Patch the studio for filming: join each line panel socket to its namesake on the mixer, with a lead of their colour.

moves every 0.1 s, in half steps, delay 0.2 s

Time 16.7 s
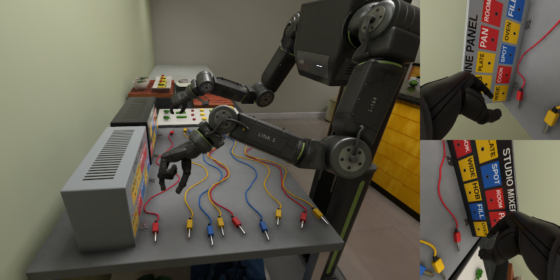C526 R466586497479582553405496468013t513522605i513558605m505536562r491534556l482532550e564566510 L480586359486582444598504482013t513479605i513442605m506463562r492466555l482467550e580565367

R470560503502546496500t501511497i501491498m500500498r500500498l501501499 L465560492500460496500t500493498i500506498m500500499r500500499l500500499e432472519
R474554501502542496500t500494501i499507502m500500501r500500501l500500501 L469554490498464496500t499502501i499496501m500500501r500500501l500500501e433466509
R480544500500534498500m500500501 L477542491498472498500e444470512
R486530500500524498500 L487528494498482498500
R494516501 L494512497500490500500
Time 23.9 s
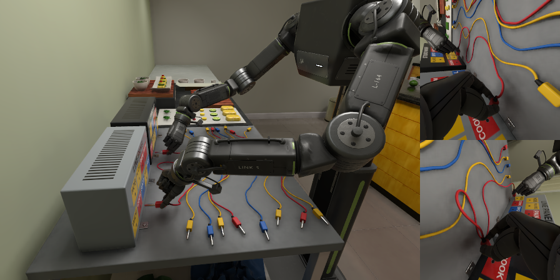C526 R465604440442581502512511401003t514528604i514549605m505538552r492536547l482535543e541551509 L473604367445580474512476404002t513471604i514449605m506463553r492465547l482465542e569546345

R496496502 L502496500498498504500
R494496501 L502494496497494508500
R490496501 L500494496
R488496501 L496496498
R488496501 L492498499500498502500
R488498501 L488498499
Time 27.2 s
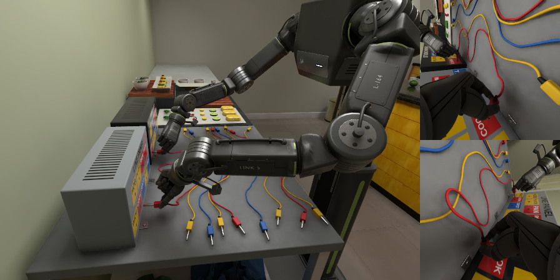C526 R460604439442581502512511401003t514528604i514549605m505538552r492536547l482535543e538549505 L472603367443578473513475404002t514471604i514449605m506463553r492465547l482465542e570546345

L490498499
L492498501
L494498501
hold
hold
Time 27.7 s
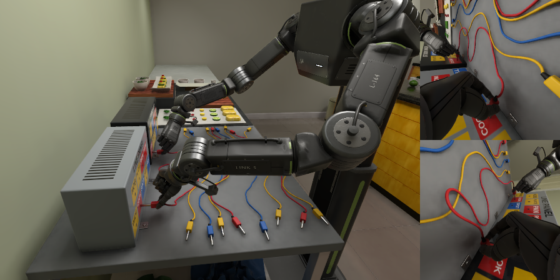C526 R460604439442581502512511401003t514528604i514549605m505538552r492536547l482535543e538549505 L470604367443578473512476404002t514471604i513450605m506463553r491464547l482465542e568546346

hold
L508498501
L516498504
hold
hold
hold
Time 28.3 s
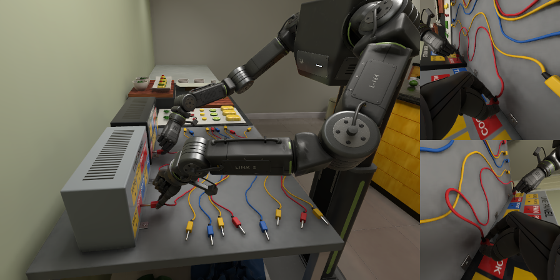C526 R460604439442581502512511401003t514528604i514549605m505538552r492536547l482535543e538549505 L471604367443578473512476404002t514471604i513450605m506463553r491464547l482465542e568546346

hold
L504498500
L506494499
L509494495
L505494494t500485494
L500494496
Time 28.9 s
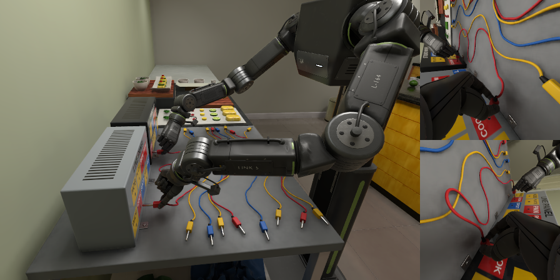C526 R460604439442581502512511401003t514528604i514549605m505538552r492536547l482535543e538549505 L472604367443578473512476404002t514471604i513450605m506463553r491464547l482465542e569546345

L496496500
L492496499
L490498501
L490498501
hold
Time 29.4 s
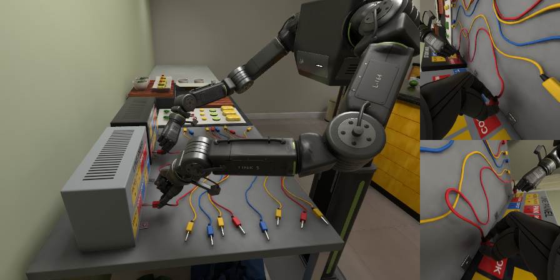C526 R460604439442581502512511401003t514528604i514549605m505538552r492536547l482535543e538549505 L472603366443578473512476404002t513471604i513449605m506463553r491464547l482465542e569546345

hold
L502498500
hold
hold
L502498502
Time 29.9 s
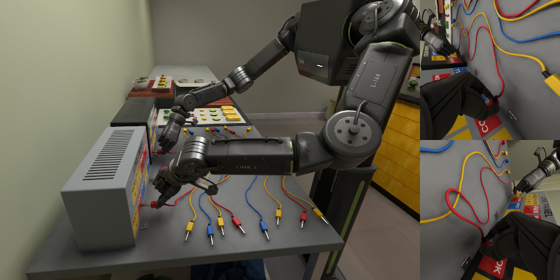C526 R460604439442581502512511401003t514528604i514549605m505538552r492536547l482535543e538549505 L471603366443578473512475404002t513471604i513449605m506463553r491464547l482465542e567546346

hold
hold
L508498501
L512498501
L512498503
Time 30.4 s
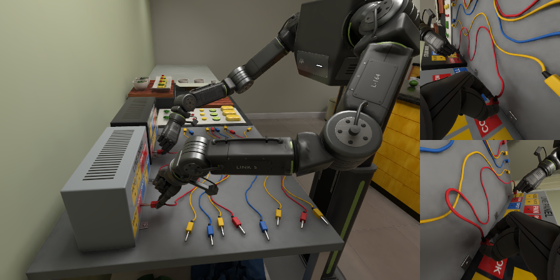C526 R460604439442581502512511401003t514528604i514549605m505538552r492536547l482535543e538549505 L471603366443578473512475404002t513471604i513449605m506463553r491464547l482465542e568546346

L508498503
hold
hold
L504498502
L506500503498498502500
L508502505498494504500
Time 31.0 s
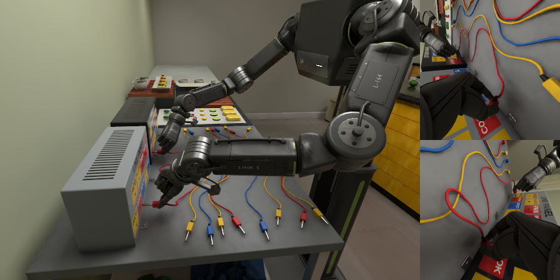C526 R460604439442581502512511401003t514528604i514549605m505538552r492536547l482535543e538549505 L472603366443578473512476404002t513471604i513449605m506463553r491464547l482465542e569546345

L506502505
L500502504500496504500
L494500501
L492500501
L492498501
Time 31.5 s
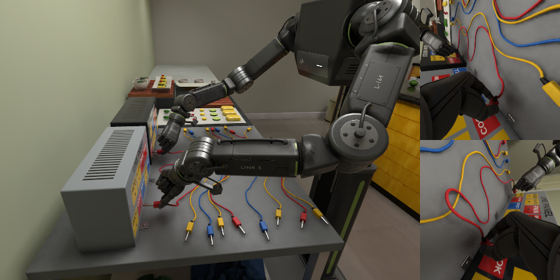C526 R460604439442581502512511401003t514528604i514549605m505538552r492536547l482535543e538549505 L472603366442576471515475404002t513471604i513449605m506463553r491464547l482465542e570547345

L492498501
hold
hold
hold
L506496503
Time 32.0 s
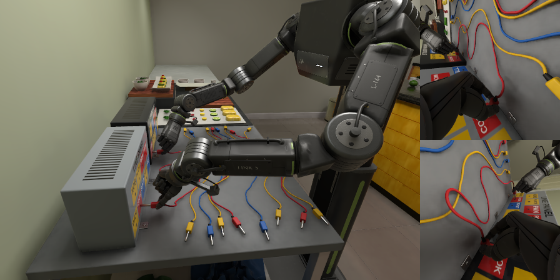C526 R460604439442581502512511401003t514528604i514549605m505538552r492536547l482535543e538549505 L471604366442576471515475404002t513471604i513449605m506463553r491464547l482465542e569547346

L510496503
L512498503
hold
hold
hold
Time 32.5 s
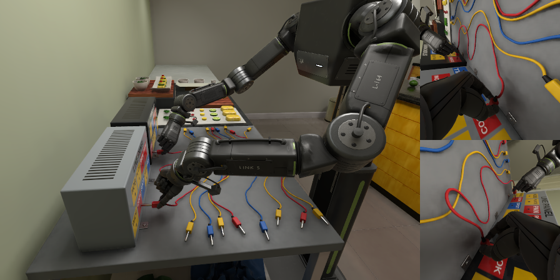C526 R460604439442581502512511401003t514528604i514549605m505538552r492536547l482535543e538549505 L472603366442576471515475404002t513471604i513449605m506463553r491464547l482465542e569547345

hold
L504498502
L508500505
L507502507
L503502506
L498502504
L494500501
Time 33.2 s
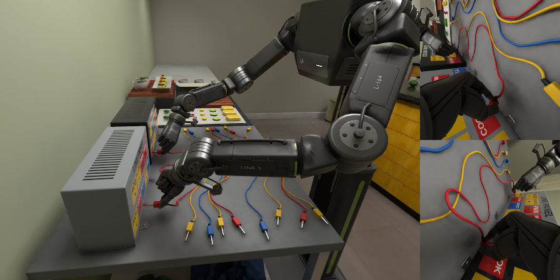C526 R460604439442581502512511401003t514528604i514549605m505538552r492536547l482535543e538549505 L472604367442576471515475404002t513471604i513449605m506463553r491464547l482465542e570547345

L492498501
L490498501
L492498501
hold
Lt502486495
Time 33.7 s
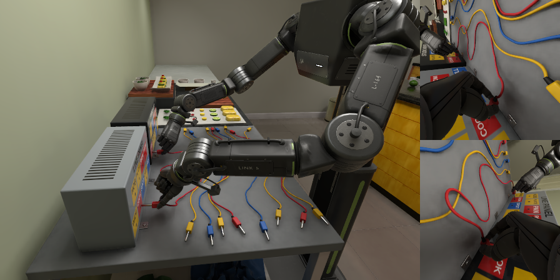C526 R460604439442581502512511401003t514528604i514549605m505538552r492536547l482535543e538549505 L471604367442576471515475404002t513471604i513449605m506463553r491464547l482465542e569547346

hold
hold
L510498503
L516498504
hold
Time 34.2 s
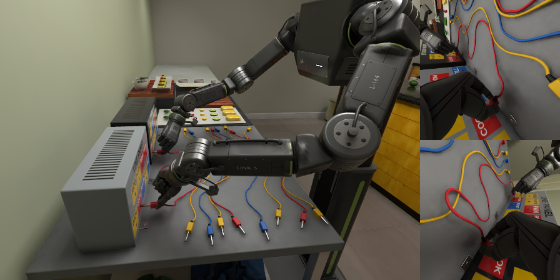C526 R460604439442581502512511401003t514528604i514549605m505538552r492536547l482535543e538549505 L470604367442576471515475404002t513471604i513449605m506463553r491464547l482465542e568547346

hold
hold
hold
hold
hold
L504496500
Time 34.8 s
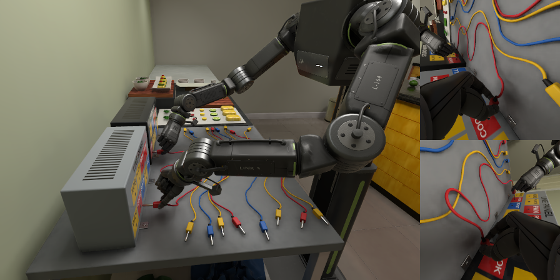C526 R460604439442581502512511401003t514528604i514549605m505538552r492536547l482535543e538549505 L472604367442576471515475404002t513471604i513449605m506463553r491464547l482465542e570547345

L506492497500500498500
L509490493
Rt501515494i501486494 L509488491
L507490493500502498500
L502492496
L496494498
L492498499
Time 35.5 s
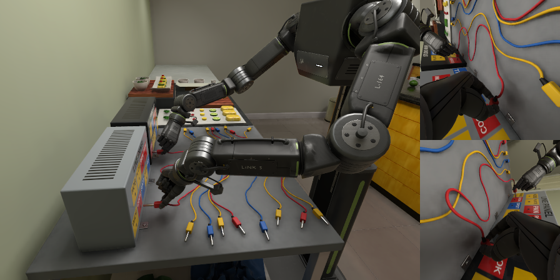C526 R460604439442581502512511401003t514528604i513549605m505538552r492536547l482535543e538549505 L473603366443577471515475404002t513471604i513449605m506463553r491464547l482465542e571546344

L490498501
L492498501
L492496501
L496498500
hold
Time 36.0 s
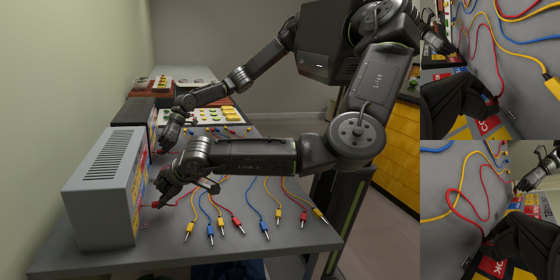C526 R460604439442581502512511401003t514528604i513550605m505538552r492536547l482535543e538549505 L471603365443577472514475404002t513471604i513449605m506463553r491464547l482465542e569546345

hold
L506498503
L512498503
hold
hold
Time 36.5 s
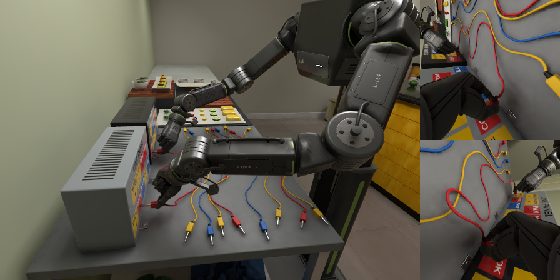C526 R460604439442581502512511401003t514528604i513550605m505538552r492536547l482535543e538549505 L471602365443577472514475404002t513471604i513450605m506463553r491464547l482465542e568546345

Rt500514495
L504498502
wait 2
L504500502
L506504505500502498500t501486495i503517493
L508506505
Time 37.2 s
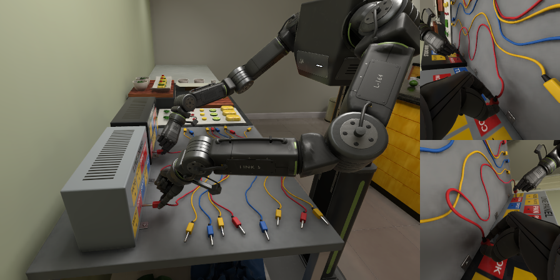C526 R460604439442581502512511401003t514528604i513550605m505538552r492536547l482535543e538549505 L472602365443577472514475404002t513471604i513450605m506463553r491464547l482465542e569546344

L504506504
L500504504500502500500
L494502501
L492500501
L490498501
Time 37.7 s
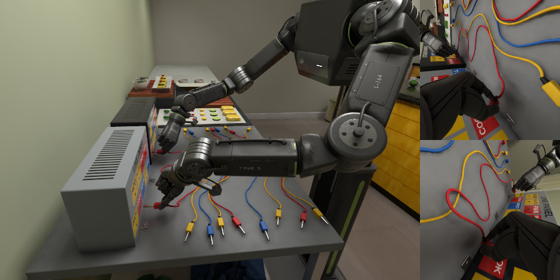C526 R460604439442581502512511401003t514528604i513550605m505538552r492536547l482535543e538549505 L472604366444578472513475404002t513471604i515450605m506463553r491464547l482465542e569546345

L492498501
hold
hold
hold
L508498503
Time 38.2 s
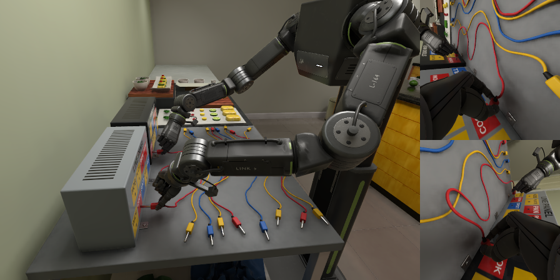C526 R460604439442581502512511401003t514528604i513550605m505538552r492536547l482535543e538549505 L470604366443578473512475404002t513471604i515450605m506463553r491464547l482465542e567546346

L512498503
L512498503
hold
hold
hold
hold
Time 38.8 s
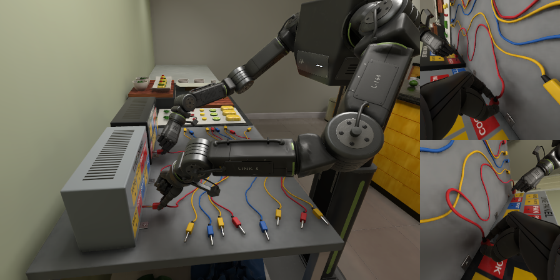C526 R460604439442581502512511401003t514528604i513550605m505538552r492536547l482535543e538549505 L472604366443578473512475404002t513471604i515450605m506463553r491464547l482465542e569546345

hold
Lt503486495
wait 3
L504496504
L505492507500496504500
L507490507499494506500
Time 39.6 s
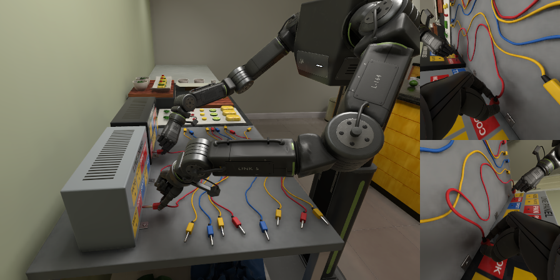C526 R460604439442581502512511401003t514528604i513550605m505538552r492536547l482535543e538549505 L472604366443578473512475404002t514471604i515450605m506463553r491464547l482465542e569546345

L505490507499494506500
L501492506
L496496504500498502500
L492496503
L490498501
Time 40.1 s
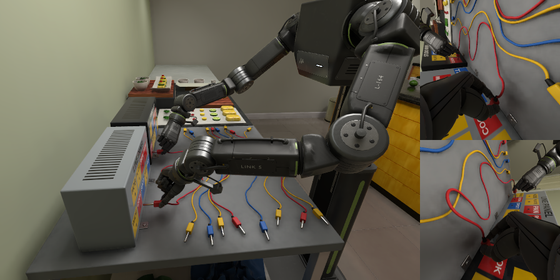C526 R460604439442581502512511401003t514528604i513550605m505538552r492536547l482535543e538549505 L472603367442576471516475404002t514471604i515450605m506463553r491464547l482465542e570547345

L490498501
hold
hold
hold
L506498501
